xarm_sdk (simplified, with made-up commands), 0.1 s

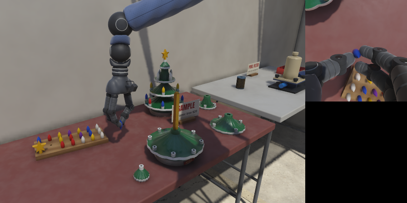R 706 -504 863, 0 16 -99, 43 89 14, 3, tips 0 -14 175, 15 15 178, -15 9 176. Base. Camera 337 239 1268, 28 -89 -37, -95 -30 0
arm.set_servo_cartesian([706.3, -504.3, 862.9, 171.9, -4.1, 154.7])
arm.set_gripper_position(15)
arm.move_thumb(0.0, -13.6, 175.4)
arm.move_index(15.2, 14.6, 178.2)
arm.move_middle(-15.2, 8.6, 175.9)
base.move(0.0, 0.0, 0.0)

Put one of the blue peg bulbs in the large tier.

arm.set_servo_cartesian([650.7, -510.1, 867.3, 171.9, -4.6, 154.8])
arm.set_gripper_position(0)
arm.move_thumb(0.0, -8.2, 173.3)
arm.move_index(15.2, 6.6, 175.6)
arm.move_middle(-15.2, 9.3, 175.9)
base.move(0.1, 0.0, 0.0)
